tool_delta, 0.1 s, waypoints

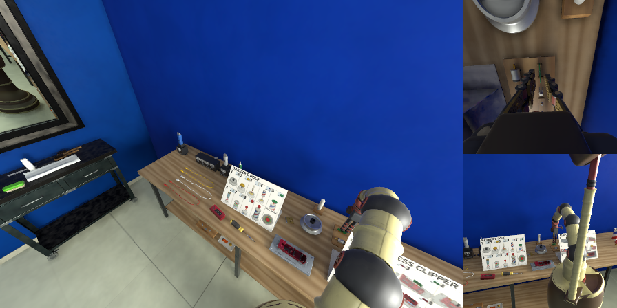R 703 938 517, 0 100 -1, 60 1 80, 22. Base. Camera 1014, 0 59 81, 100 0 0

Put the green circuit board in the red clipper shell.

R501499510 B500500500
